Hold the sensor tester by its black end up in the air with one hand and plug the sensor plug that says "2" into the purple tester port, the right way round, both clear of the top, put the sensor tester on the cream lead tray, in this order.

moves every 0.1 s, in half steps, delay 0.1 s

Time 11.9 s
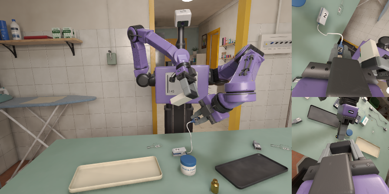C512 R550534409512575436431460440059e486454491 L548558396461563567465422552019e615498425

R545418482467468505500e450520471 L482416500547482501500
R546418484467468505500e449524465 L488414499547482501500
R546418484467468505500e450528458 L487412497549482500500
R546418484466470503500e452534452 L484416495549484500500
R544418485466470503500e459534453 L473420491550484502500
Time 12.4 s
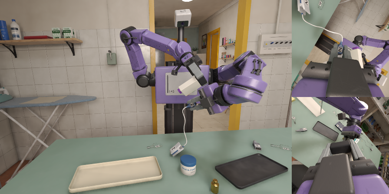C512 R560516405527558423448441438059e473459483 L543539396451535580461409516019e613505422

R544418485464470504500e471526468 L467426487550482502500
R540424487465470506500e481516480 L469428486549482500500
R538432490467470505500e487512486 L476428487549482500500
R530446494473476504500 L487432491547484501500
R521464497481482503500 L494440492543484501500
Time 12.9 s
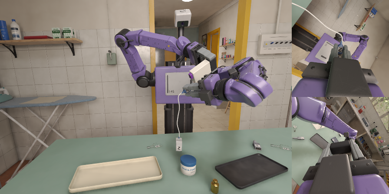C512 R569500402543539419463425445059e469463478 L537523393441506580462410479019e612510421

R511482499487490502500 L497452495538486501500
R504492500494494501500 L500458496531488500500
L507464501527490500500
L515470504522492500500
L521476506516494501500
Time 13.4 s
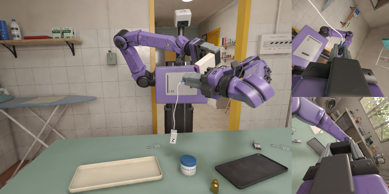C512 R571497401548534419468421448059e468464477 L537513393434486574466418454019e620508422

L521482506512496501500
L515488504
hold
hold
hold
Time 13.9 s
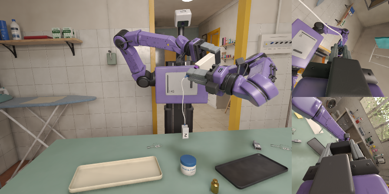C512 R571497401548534419467421448059e468464477 L540510393432481571467421448019e624506423

hold
hold
hold
hold
hold
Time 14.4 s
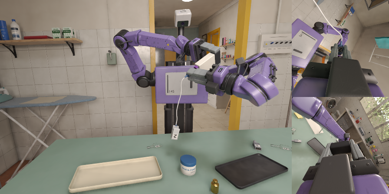C512 R571497401548534419467421448059e468464477 L540510393432481571467421448019e624506422

hold
hold
hold
hold
hold
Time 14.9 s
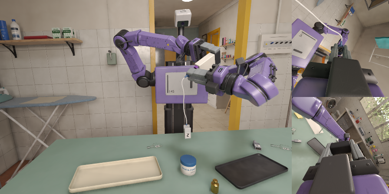C512 R571497401548534419467421448059e468464477 L540511393432481571467421448019e624506422

hold
hold
hold
hold
hold
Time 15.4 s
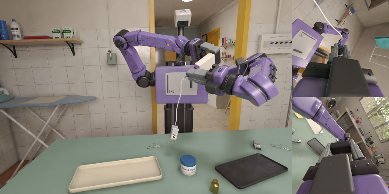C512 R571497401548534419467421448059e468464477 L540511393432481571467421448019e624506422

hold
hold
hold
hold
hold
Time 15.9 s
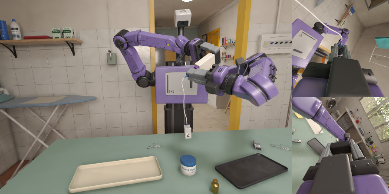C512 R571497401548534419467421448059e468464477 L540511393432481571467421448019e624506422

hold
hold
hold
hold
hold
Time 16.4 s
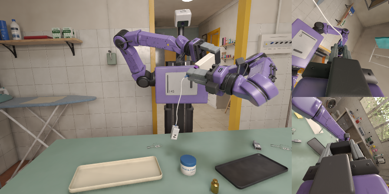C512 R571497401548534419467421448059e468464477 L540511393432481571467421448019e624506422

hold
hold
hold
hold
hold
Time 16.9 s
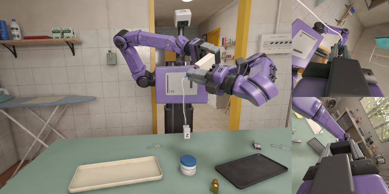C512 R571497401548534419467421448059e468464477 L540511393432481571467421448019e624506422

hold
hold
hold
hold
hold
